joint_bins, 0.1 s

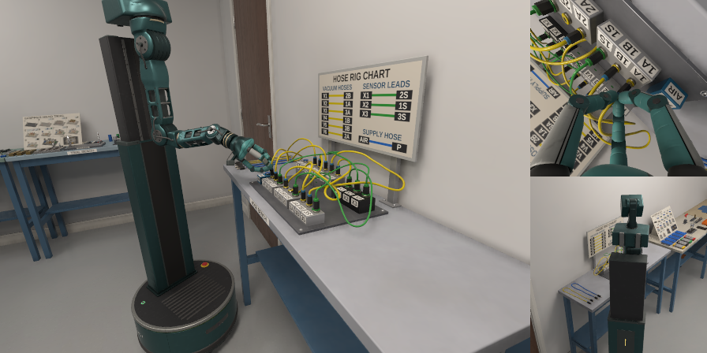R joints -16 -8 106 -39 -28 -94, 523 134 966, 65 45 -62, -74 57 -36, 3, tips 0 -11 152, 8 4 149, -9 5 152. Torso joints 789. Base. Camera 1156 -603 1230, -63 71 -30, 76 65 -6

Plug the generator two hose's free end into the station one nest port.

127 134 132 142 109 108 9 128 125 129 131 129 129 124 130 130 128 128 128 128
